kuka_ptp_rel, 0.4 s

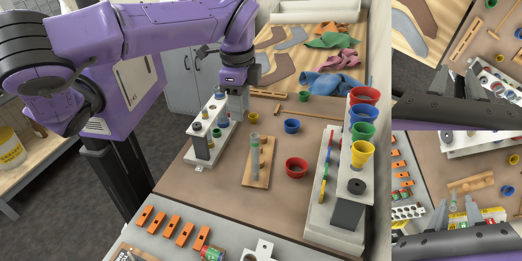R joints 141 29 53 102 -19 -94 89, 463 -114 225, -1 0 -100, 14 99 0, 36. L joints 127 74 77 116 -21 -135 -73, 409 317 236, 0 1 -100, 22 -98 -1, 37. Torso joints 720. Base. Camera 579 -599 583, -35 70 -63, 93 32 -16

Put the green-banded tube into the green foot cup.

R: PTP_REL {A1 -3.27, A2 0.52, A3 -1.13, A4 -1.81, A5 -3.81, A6 2.58, A7 -3.00}
L: PTP_REL {A1 0.07, A2 0.12, A3 0.00, A4 0.11, A5 0.05, A6 -0.06, A7 0.05}
